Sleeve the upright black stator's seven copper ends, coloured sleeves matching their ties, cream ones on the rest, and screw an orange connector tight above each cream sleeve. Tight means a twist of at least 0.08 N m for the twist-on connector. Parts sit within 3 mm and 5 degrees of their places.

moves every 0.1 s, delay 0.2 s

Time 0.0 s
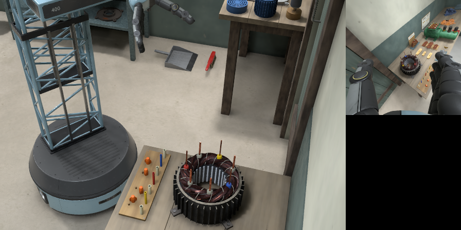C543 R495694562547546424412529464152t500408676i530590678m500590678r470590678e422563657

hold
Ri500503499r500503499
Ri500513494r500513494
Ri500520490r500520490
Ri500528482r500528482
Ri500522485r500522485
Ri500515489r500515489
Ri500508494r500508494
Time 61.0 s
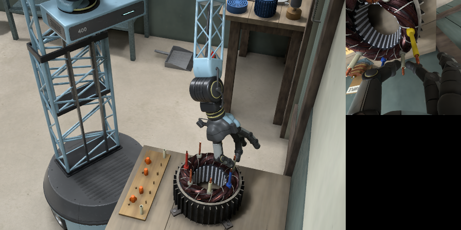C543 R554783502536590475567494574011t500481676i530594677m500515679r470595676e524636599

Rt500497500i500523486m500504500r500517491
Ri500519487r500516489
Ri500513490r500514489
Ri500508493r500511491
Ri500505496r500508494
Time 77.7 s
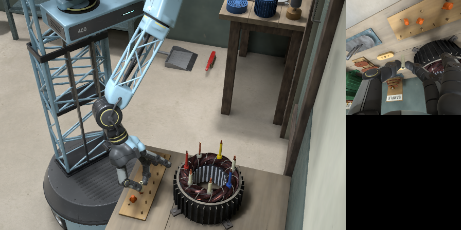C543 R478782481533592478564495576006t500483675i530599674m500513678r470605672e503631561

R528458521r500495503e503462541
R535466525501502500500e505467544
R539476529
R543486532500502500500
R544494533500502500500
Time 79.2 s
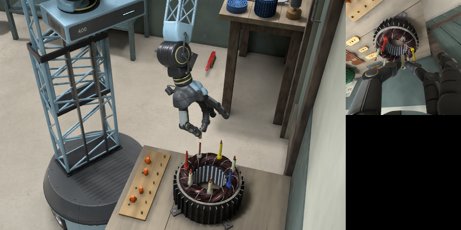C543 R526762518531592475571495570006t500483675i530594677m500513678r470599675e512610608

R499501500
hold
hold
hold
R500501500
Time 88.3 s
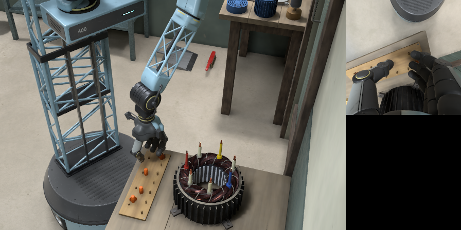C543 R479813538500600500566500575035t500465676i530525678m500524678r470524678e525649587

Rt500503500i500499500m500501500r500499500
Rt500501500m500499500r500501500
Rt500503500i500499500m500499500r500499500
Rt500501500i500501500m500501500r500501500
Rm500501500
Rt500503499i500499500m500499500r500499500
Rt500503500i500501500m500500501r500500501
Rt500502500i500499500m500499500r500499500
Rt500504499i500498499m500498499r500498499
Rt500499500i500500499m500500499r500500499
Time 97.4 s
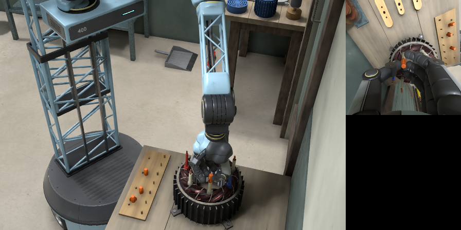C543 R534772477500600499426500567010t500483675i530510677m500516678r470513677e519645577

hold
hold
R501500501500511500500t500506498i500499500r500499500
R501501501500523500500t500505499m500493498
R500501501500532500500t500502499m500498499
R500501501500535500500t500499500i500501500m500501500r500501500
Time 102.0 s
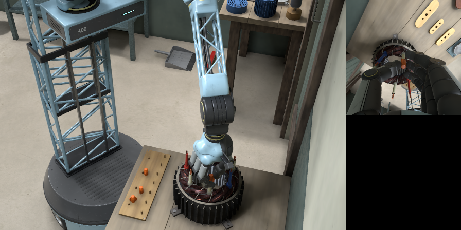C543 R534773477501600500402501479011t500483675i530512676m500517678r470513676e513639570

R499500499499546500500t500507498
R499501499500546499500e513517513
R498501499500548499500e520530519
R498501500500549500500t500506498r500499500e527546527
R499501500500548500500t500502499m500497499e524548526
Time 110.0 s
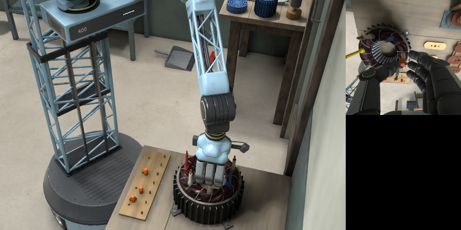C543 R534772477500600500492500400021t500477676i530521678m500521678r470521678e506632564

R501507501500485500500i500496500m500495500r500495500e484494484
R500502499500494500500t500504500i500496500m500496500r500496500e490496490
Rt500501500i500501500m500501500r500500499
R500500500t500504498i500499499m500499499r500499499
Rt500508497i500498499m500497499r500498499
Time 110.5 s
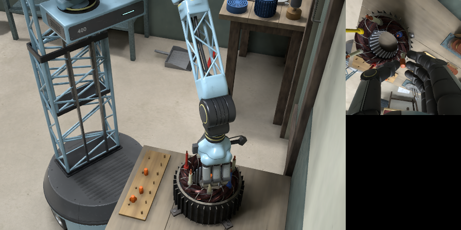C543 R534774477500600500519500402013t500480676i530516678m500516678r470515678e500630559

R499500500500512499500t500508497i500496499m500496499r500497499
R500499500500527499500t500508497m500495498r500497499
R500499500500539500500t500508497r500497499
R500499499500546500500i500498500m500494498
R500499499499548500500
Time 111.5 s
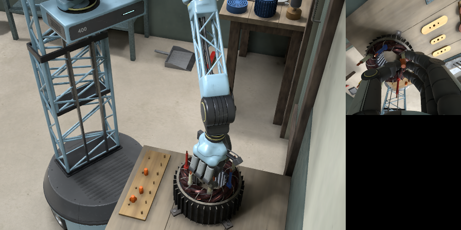C543 R534774477500600500416500446011t500482675i530512677m500516678r470511676e511637568

R500500499500546499500
R500500499500546499500m500493498e514517513
R499500499500546500500
R500500500500546500500
R500500500500545500500
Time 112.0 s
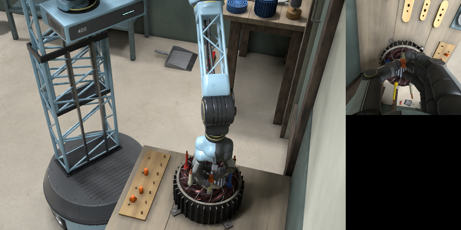C543 R534774477500600500404500527011t500482675i530512677m500517678r470510676e518644575

R499500500500544500500t500507498
R500500500500544500500
R500500500499544500500
R499500500500544500500t500503499m500496499e511521512
R499501500500543500500t500499500m500499500e517538518
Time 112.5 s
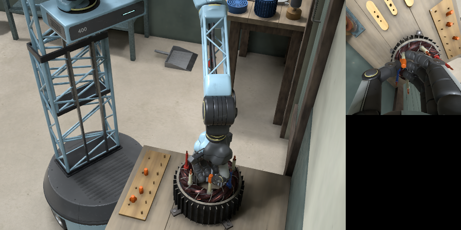C543 R534774477500600500453500588011t500483675i530512677m500517678r470510676e522651579

R500501500500540500500i500501500m500501500r500501500e516539519
R500500501500532500500t500499500
R500499500500520500500t500499499i500502500m500501499r500502500
R500495500500502500500t500498499i500503500m500502499r500503500
R500492500500486500500t500497499i500504500m500504499r500504500
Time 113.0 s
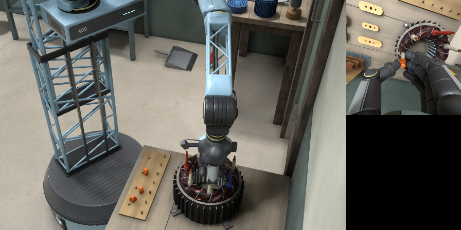C543 R534774477499600500514500599015t500481676i530513677m500519679r470511676e527664585

R499493500500471500500t500497500i500504500m500503500r500504500e491473491
R498497500500462500500i500505501r500506502e488468487
R499499500500458500500t500499501i500504501m500500501r500506502
R501500501500457500500t500499501i500504501
R501500501500457500500m500499500
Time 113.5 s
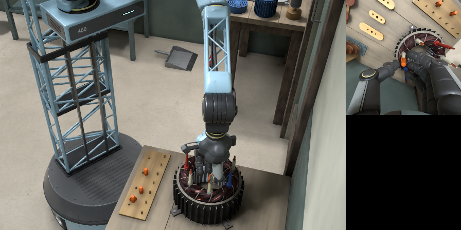C543 R534772477500600500464500593021t500478675i530518677m500522678r470518677e524653582

R499499499500456500500r500502500
R498500499500455501500
R500500500500455501500
R501499500500456500500
R499499500500456500500
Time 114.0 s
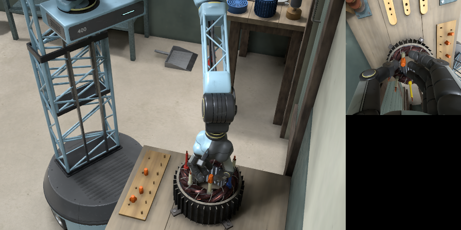C543 R534772477499600499405500531021t500477676i530521678m500521678r470521678e521647579

R499500500500456500500
R500500500500455500500
R500500499500455501500
R499499500500455501500
R499499500500455500500
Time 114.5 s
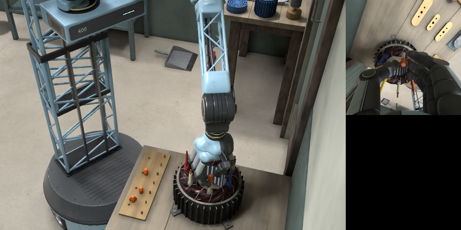C543 R534772477500600499409499459021t500477676i530521678m500521678r470521678e516641574

R500500500501455500500
R500500499501454500500
R500501500500454500500e485487486
R500501500500455500500t500501500i500499500m500499500r500499500
R500503500500463500500t500505500i500496500m500495500r500496500
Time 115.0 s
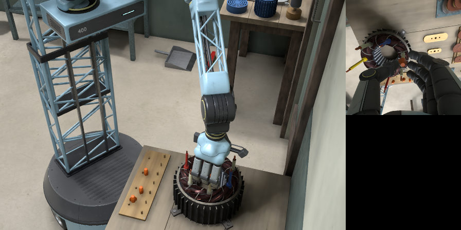C543 R534772477500600499469499405021t500477676i530521678m500521678r470521678e509635568

R500507499500475500500
R501506500500487500500t500505500i500496500m500495500r500496500
Rt500499500i500496500m500496500r500495500
Rt500502499i500501500m500499499r500500499
Rt500506497i500499499m500497498r500499499
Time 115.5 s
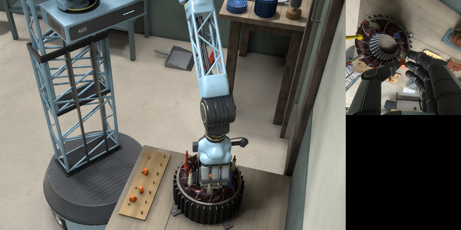C543 R534774477500600499509499400013t500480676i530516678m500516679r470516678e506633564

Rt500510496i500498499m500496498r500498499
R499500500
R499500499500508500500
R499499499500524500500m500495499
R500499499500538500500i500499500
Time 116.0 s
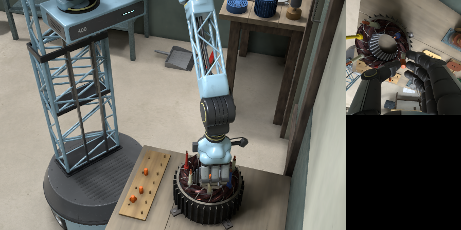C543 R534774477500600499505499400011t500482675i530514677m500516678r470514677e506633565

R499500499500545500500
R499500499500547500500m500494498e515514513
R499499499500548499500r500499500
R499500499500548499500
R499500499500547500500
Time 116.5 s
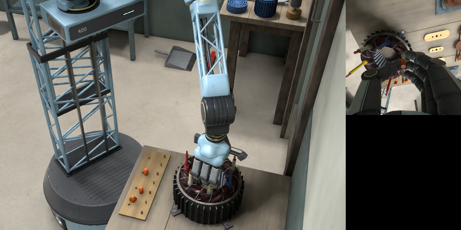C543 R534774477500600500434500425011t500482675i530513677m500516678r470513677e513639570

R499500499500546500500
R499500499500546500500
R499499499500546499500
R499500500500546499500i500499500
R499500500500545500500e514521515
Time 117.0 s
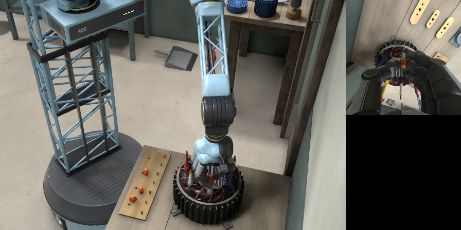C543 R534774477501600500400501499011t500482675i530513677m500516678r470512677e518645575

R499500500500544500500t500508498e516526516
R499500500500544500500m500494498
R499500500500544499500m500493498
R499500500500543499500r500499500
R499500501500543500500t500504499m500496499e510523511
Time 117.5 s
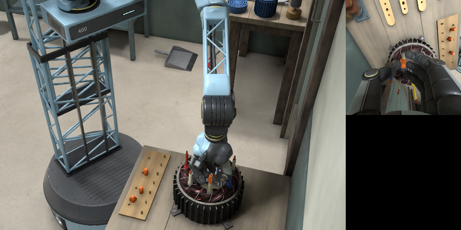C543 R534774477501600499436501577011t500483675i530512677m500517678r470512677e524654581

R499500501501543500500t500500499m500499500r500501500e510526511
R499501501500543500500t500499500i500501500m500500499e509525510
R499501501500536500500m500501500r500502500
R500501501500525500500t500499500i500502500r500502500e503509504
R500497501500508500500t500499500i500502500m500502500r500502500
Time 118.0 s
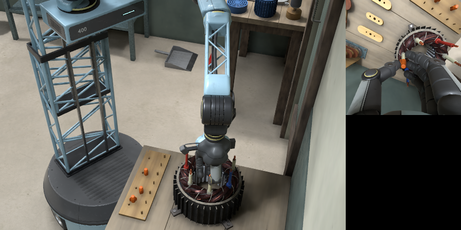C543 R534774477500600499502501600014t500481676i530513677m500518678r470513677e528664586

R499493500500491500500t500496500i500504500m500504500r500504500
R499492500500473500500m500503500e493476493
R499497499500461500500i500504501r500504501e483457480
R500498499500455500500i500504501r500503501e476449474
R500498499500454500500r500503501
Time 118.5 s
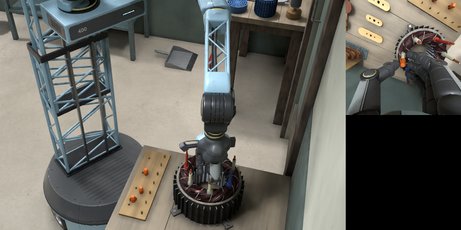C543 R533772477501600499474501597020t500478676i530517677m500521678r470517677e525655583

R501498500500455501500i500503501e488480489
R501500501500456501500
R501500499500456500500r500501500
R498500499500455500500
R499499500500455500500
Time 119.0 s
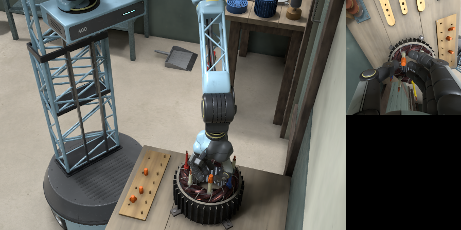C543 R534772477501600500408501539021t500477676i530520678m500521678r470520678e518643575

R501499501500455500500
R500500500500455500500
R500500499500454500500
R500499499499454500500
R500500500499454501500
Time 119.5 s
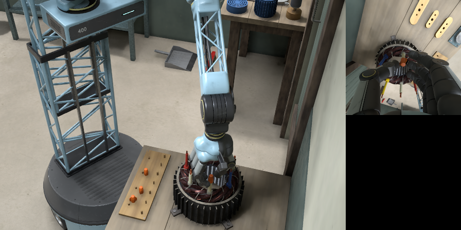C543 R534772477501600500409501458021t500477676i530521678m500521678r470520678e512637570

R499500501500453501500
R500500500500452500500
R499500500500452500500
R499500500500451500500
R500502500500456501500t500503500i500497500m500496500r500498501
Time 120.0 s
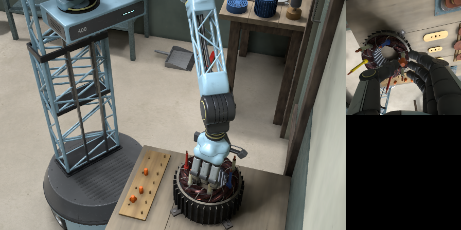C543 R534772477500600499465499406021t500477676i530521678m500521678r470520678e506632565

R500506499500467501500t500505500i500495500m500494500r500496501
R500507500500479500500i500495500r500496500
Rt500505500i500495500m500495500r500494500
R500501500500498500500t500502499i500499499m500499499r500499499
Rt500505498i500499499m500497498r500498499
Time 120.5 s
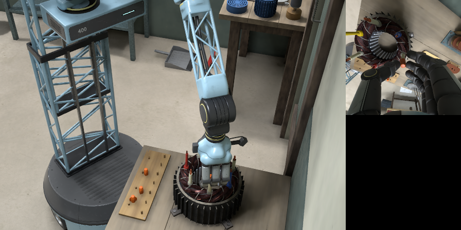C543 R534774477500600499517499401013t500480676i530516678m500516679r470516678e501630560

Rt500508496i500498498m500495497r500497498
R499500499500507500500t500510496i500497499m500494498
R500500499500522499500i500497499r500497499
R500500499500537499500t500510496i500497499m500493498r500497499
R500500499500546500500
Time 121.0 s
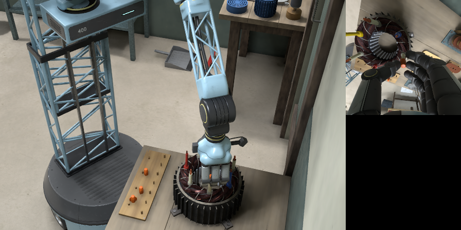C543 R534774477500600500503500400011t500482675i530513677m500516678r470513677e503631561

R500500499500549500500
R501500499500549500500i500499500
R500500499500548499500e517514515
R500500499499548500500
R500500499499548500500
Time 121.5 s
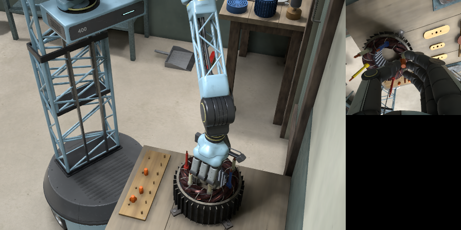C543 R534774477501600500422500437011t500482675i530511676m500516678r470511676e510637568

R500500498500548500500m500492497
R500500498500547499500
R500501498500546499500t500509497
R500500499500546500500
R499500499500546500500m500491497
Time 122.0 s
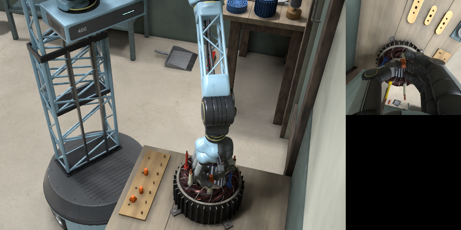C543 R534774477500600500400501509011t500483675i530511676m500517678r470511676e517643574

R499501499500546500500i500499500r500499500
R498501499499547500500e514523514
R498501499500547500500t500508497e521540522
R499501500500545500500t500503499m500496499e521546523
R500501500500544500500t500500499i500501500m500501500r500501500
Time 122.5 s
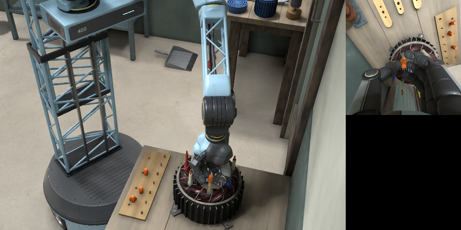C543 R534774477500600500439500580011t500483675i530510676m500517678r470510676e524655581

R499501500500542499500t500499500e508523511
R499501500500534499500t500499500i500502500m500501500r500502500
R500500500500521500500t500499500i500502500m500501500r500502500
R500495500500503500500t500498500i500503500m500502500r500503500
R499492500500486500500t500496500i500504500m500503500r500504500
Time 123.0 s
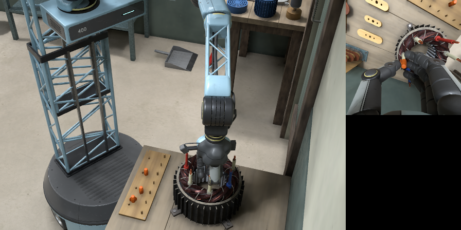C543 R534774477500600500499500600015t500482675i530512676m500520679r470512676e528666586

R499493500500470500500i500504500r500504500e491470492
R500498500500459500500i500506501m500501499r500505501e480450479
R500498499500454500500i500505502r500505502e477450476
R500498500500454500500t500499501i500505502m500499500r500505502
R501499501500455501500
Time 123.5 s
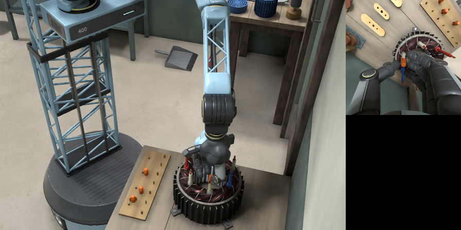C543 R533772477500600499447501585020t500478675i530518677m500521678r470517677e522649579

R501500501500456501500e491487492
R500500500500456500500t500499500
R498499499500456500500i500501500
R499500500500455500500
R501500500500455500500r500501500
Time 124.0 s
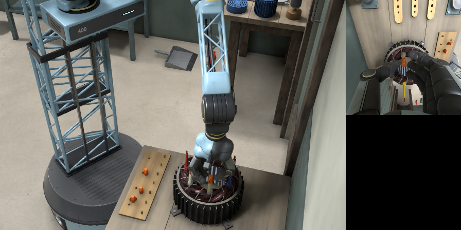C543 R534772477500600499402500520021t500477676i530520678m500521678r470520678e516642574

R499500500500454500500
R499499500500454501500
R499499500500454501500
R501500500500453500500
R500500499500452500500
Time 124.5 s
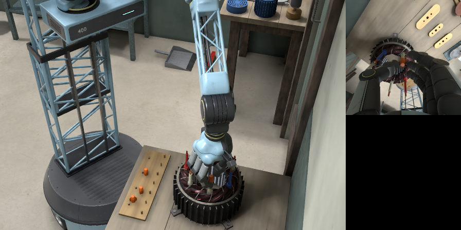C543 R534772477500600500425499434021t500477676i530521678m500521678r470521678e511636569

R499500500500452500500
R499500500500452500500
R500501500500452500500m500499500
R500504499500459501500t500504500i500496500m500495500r500497500
R499509500500471501500t500505500i500495500m500494500r500495500e483496482
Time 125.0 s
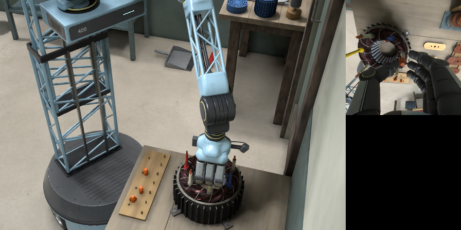C543 R534772477500600499495499400021t500477676i530521678m500521678r470521678e503630562

R500509500500483500500m500494500e482496481
Rt500505500i500495500m500495500r500495500e488497488
Rt500501500i500499500m500499500r500501500
Rt500506497i500499499m500497498r500499499
Rt500510496i500497499m500495498r500497499
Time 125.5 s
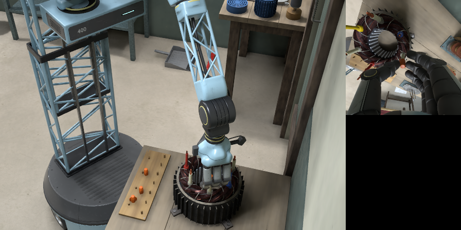C543 R534775477500600499524499403013t500479677i530515678m500516679r470516678e497629556

R500500500500511500500t500512495i500496498m500493497r500495498
R500500500500527500500
R500500499500540500500t500511496i500497499r500497499
R500500499500547499500m500492497
R500500499500549499500
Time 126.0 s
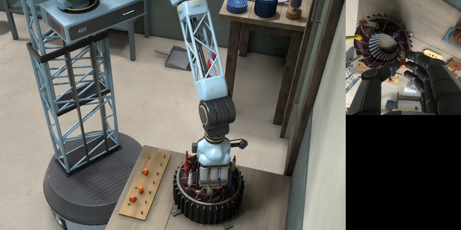C543 R534775477500600500483500401011t500481675i530511676m500516678r470512676e501631559

R500500499500550499500
R500500499500550500500
R500500499500549500500
R500500499500548500500e517514516
R500500499499548500500
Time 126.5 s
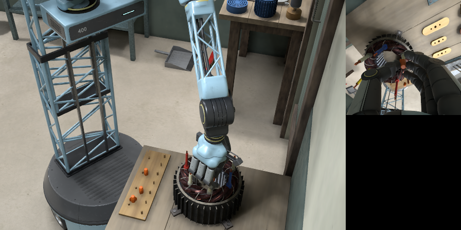C543 R534775477500600500413500450011t500482675i530510676m500516678r470511676e509636566

R500500499499548500500
R500500499500547499500
R500500499500546499500
R499500499500546500500
R500500499500546500500
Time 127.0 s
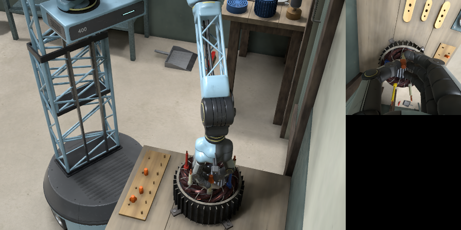C543 R534776477501600499405501532011t500482675i530510676m500517678r470511676e516642573

R499500499500546500500
R499500499500543500500
R499500500500534500500
R499500500499525499500m500489497
R499500500499521499500
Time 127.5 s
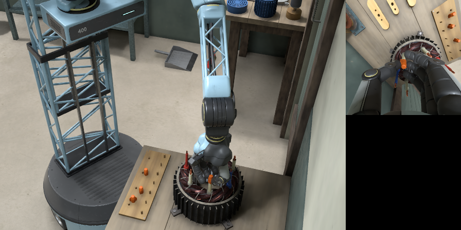C543 R534776477500600499446501584011t500483675i530510676m500517678r470511676e520649577

R499500500500521500500
R500500500500521500500
R499500500500521500500
R499500500500521500500
R500501500500521500500
